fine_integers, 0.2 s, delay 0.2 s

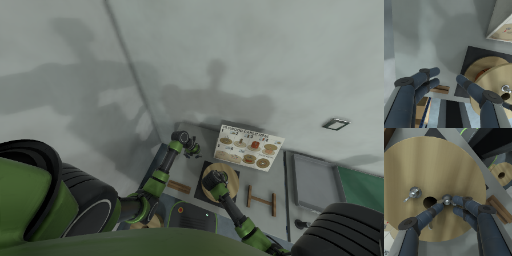R 309 -114 138, 1 1 -100, -63 78 0, 17, tips 0 -17 146, 12 17 147, -12 16 146. L 442 58 188, 0 0 -100, -7 -100 0, 30, tips 0 24 146, 12 -23 147, -12 -23 147. Base. Camera 103 11 1033, 55 9 -83, 15 -99 0
30924,-11400,13817,-10377,29563,98,1662,0,-1713,14596,1151,1701,14721,-1152,1616,14618,44159,5805,18832,31368,-1078,20,3011,0,2404,14582,1151,-2343,14687,-1152,-2292,14693,0,0,0

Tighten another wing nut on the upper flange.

30976,-11609,13659,-4105,30557,482,1736,0,-1812,14546,1152,1597,14620,-1151,1681,14626,44157,5809,18826,31368,-1078,16,3024,0,2397,14586,1151,-2342,14700,-1152,-2279,14699,1,3,0
